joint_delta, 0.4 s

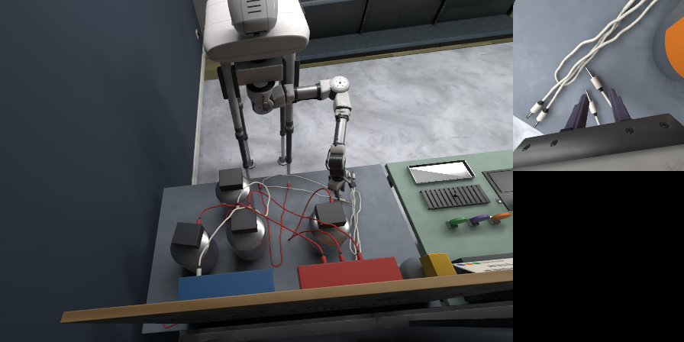R joints -96 94 107 114 -70 -66 -67, 623 333 812, 21 20 -96, 69 -72 0, 36. Torso joints 637. Base. Camera 1148 -26 1910, -54 -3 -84, 8 99 -9

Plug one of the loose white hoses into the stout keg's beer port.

R501494506497509503500500
